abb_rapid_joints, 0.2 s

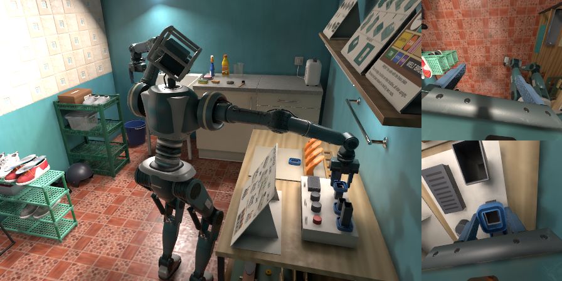R joints 61 101 -94 46 -62 71 -74, 148 -791 127, 0 1 -100, 26 -97 -1, 56. L joints 147 -10 110 101 35 78 106, 314 474 412, 0 0 -100, 0 -100 0, 110. Torso joints 393. Base. Camera -1076 -849 870, 78 46 -43, 49 -87 -3
T_ROB_R: MoveAbsJ [61.1,100.7,-94.2,46.5,-62.3,71.2,-74.2], vmax, fine, tool0;
T_ROB_R: g_MoveTo 56.1;
T_ROB_L: MoveAbsJ [147.5,-10.5,109.9,101.3,34.7,78.3,105.8], vmax, fine, tool0;
T_ROB_L: g_MoveTo 110.0;
Set_torso [392.7];
Set_base [0.0,0.0,0.0];

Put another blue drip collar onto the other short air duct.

T_ROB_R: MoveAbsJ [60.9,100.2,-95.5,46.1,-61.2,70.2,-74.6], vmax, fine, tool0;
T_ROB_R: g_MoveTo 46.2;
Set_base [0.2,0.1,0.0];
